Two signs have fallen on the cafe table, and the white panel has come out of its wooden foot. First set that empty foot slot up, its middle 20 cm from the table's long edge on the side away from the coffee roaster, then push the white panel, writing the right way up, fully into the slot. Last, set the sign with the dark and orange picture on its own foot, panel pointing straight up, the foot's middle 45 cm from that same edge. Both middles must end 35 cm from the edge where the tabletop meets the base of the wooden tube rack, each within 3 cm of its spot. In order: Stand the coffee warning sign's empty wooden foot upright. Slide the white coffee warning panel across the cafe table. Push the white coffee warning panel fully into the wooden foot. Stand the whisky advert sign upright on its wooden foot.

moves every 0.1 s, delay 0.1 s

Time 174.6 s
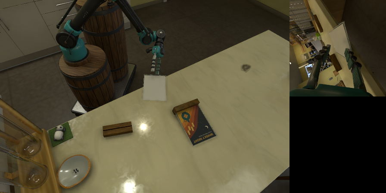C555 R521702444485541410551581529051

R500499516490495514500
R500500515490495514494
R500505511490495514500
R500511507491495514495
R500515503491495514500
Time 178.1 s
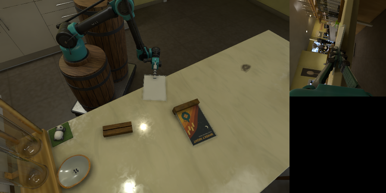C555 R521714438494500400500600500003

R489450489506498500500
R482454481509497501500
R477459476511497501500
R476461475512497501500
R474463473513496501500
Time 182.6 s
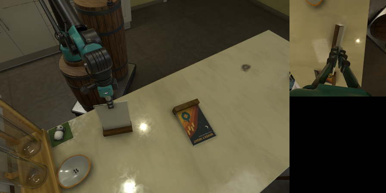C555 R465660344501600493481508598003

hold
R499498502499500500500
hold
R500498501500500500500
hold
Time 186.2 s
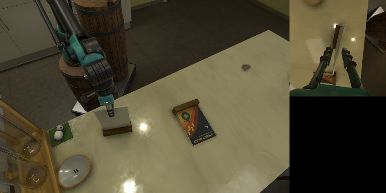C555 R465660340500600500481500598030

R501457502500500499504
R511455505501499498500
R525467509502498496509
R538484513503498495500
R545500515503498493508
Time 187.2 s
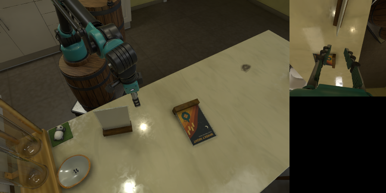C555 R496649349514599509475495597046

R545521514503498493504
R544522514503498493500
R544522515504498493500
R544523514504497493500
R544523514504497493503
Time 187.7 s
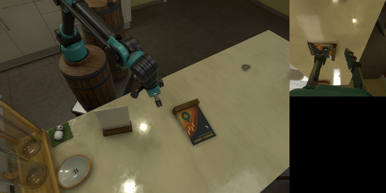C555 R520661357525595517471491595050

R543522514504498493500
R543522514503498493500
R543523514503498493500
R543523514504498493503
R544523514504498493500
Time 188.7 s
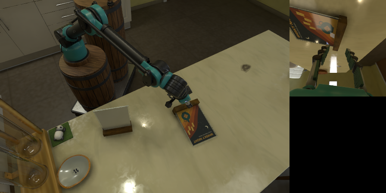C555 R560683369542586530461487591056

R500501501500500500493
R503513503
R506525506500500500492
R506527507
R505522506
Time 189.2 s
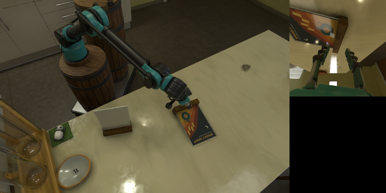C555 R562689370542586530461487591051

R504518504
R503516504
R502509503
hold
R499498500
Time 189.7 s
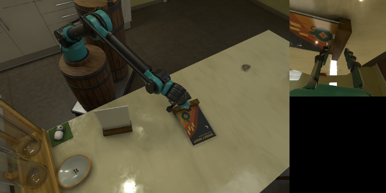C555 R564699372542586530461487591048

R499498500499500500460
R499498501499500500460
R499498501500500500460
hold
R499498501500500500460
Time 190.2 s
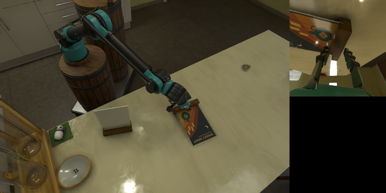C555 R564699372542586529461487591040

R500498501
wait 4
R499498501
hold
hold
R498478499495503501500
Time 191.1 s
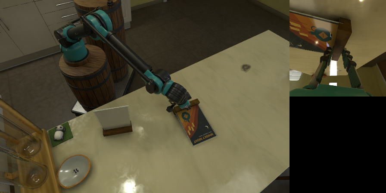C555 R564699372542586529461487591029

R496461495490507502500
R490466488487510503500
R484483479486511503500
R481494474485510503500
R479499473485510503500
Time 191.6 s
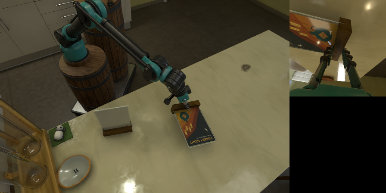C555 R559688365540591506476504597029

R479501473485511503500
R478501472485511503500
R478502472485511504500
R478501472485511504500
R479501472485510504500
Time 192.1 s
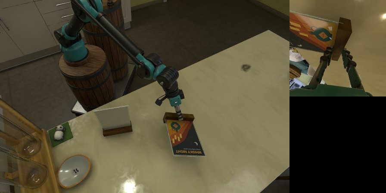C555 R548690350532591475494529596029

R479501472485510503500
R479501472485511503500
R478501473485511504500
R479501473485511504500
R479501472485511504500
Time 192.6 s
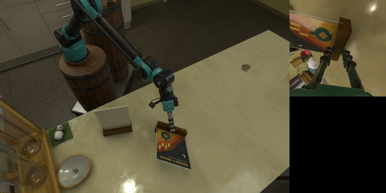C555 R537692334519582447509552585029

R478501472485511504500
R478501473484511504500
R478501473484511504500
R479501473485511504500
R478501472485511504500
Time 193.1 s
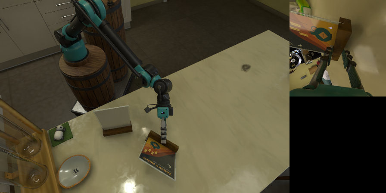C555 R526694319502565424520574564029

R478501473485511504500
R478501473485510504500
R478501473485511504500
R477501472485511503500
R477503472486510503500
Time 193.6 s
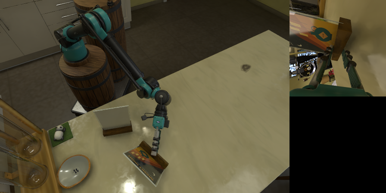C555 R515696304482543412525589538029

R476507473488508503500
R475512475491506503500
R476516479495504502500
R480516484
R488509492
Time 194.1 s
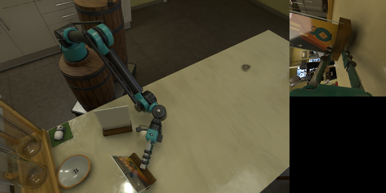C555 R502703290470528409525595521029

hold
hold
hold
R499499501
R499501501
R499503501
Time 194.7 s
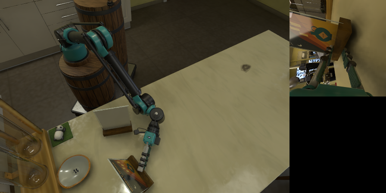C555 R500705289470528409525595521029

R499503501500500500510
R499500501500500500508
hold
hold
hold
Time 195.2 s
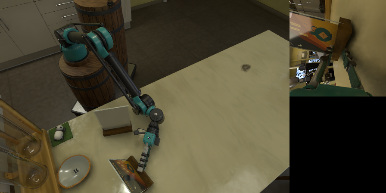C555 R500706289470528409525595521030

hold
hold
hold
R502499503
R505499506
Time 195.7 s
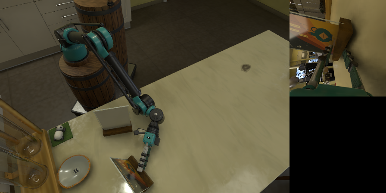C555 R500706289470528409525595521037

R507498507
R506498507
R506498507
R506498506
R506498506
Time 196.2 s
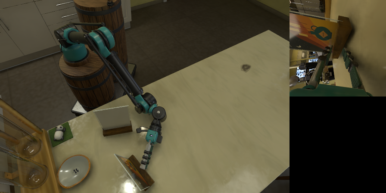C555 R504706292470528409525595521037

R507497507
R511494511
R516489515500500500509
R521480519
R522472520499500500531
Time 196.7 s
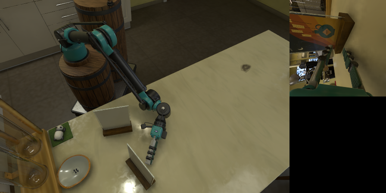C555 R510704298470528409525595521037

R522466520
R519462517500500500540
R518460516500500500540
R515462515500500500529
R510475510
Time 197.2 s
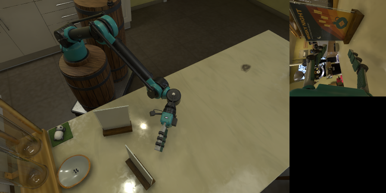C555 R521685307470528409525595521081

hold
hold
hold
hold
hold
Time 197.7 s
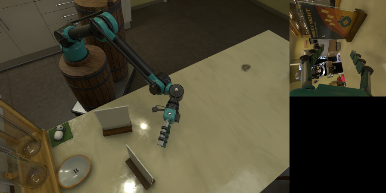C555 R523682309470528409525595521090

hold
hold
hold
hold
hold
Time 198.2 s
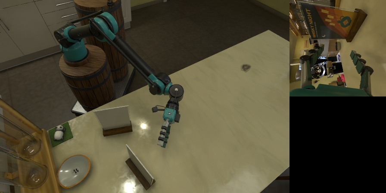C555 R523682309470528409525595521090

hold
hold
hold
hold
hold
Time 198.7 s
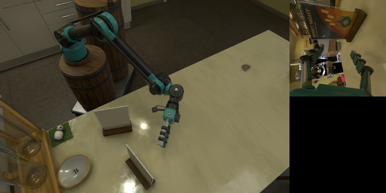C555 R523682309470528409525595521090

done
